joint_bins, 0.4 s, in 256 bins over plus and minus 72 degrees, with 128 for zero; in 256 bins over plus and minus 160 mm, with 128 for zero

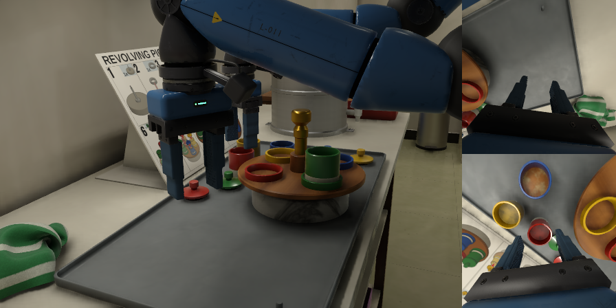R joints -12 35 59 0 -94 -43, 621 -96 85, -1 0 -100, -82 57 1, 65. L joints 3 18 92 0 -110 -34, 537 240 122, 0 0 -100, 52 85 0, 47. Torso joints 740. Base. Camera 272 687 324, 41 -86 -30, -91 -42 -3

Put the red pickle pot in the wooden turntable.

128 129 126 128 130 128 177 128 128 127 128 128 128 127 128 128 128 128
